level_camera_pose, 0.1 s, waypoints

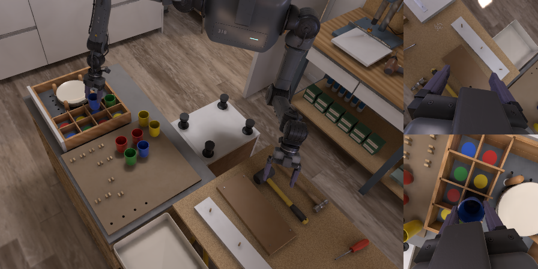R -414 1300 1229, -13 94 -31, -93 0 38, 57. L 418 1087 672, -12 87 -49, -97 -1 22, 94. Camera 1443, 9 78 62, 99 -11 0
R397825557487594469407500538057 L604772418488587451403499522094

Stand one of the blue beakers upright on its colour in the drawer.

R397828557488594468407500537050 L604772418489587451402500522094
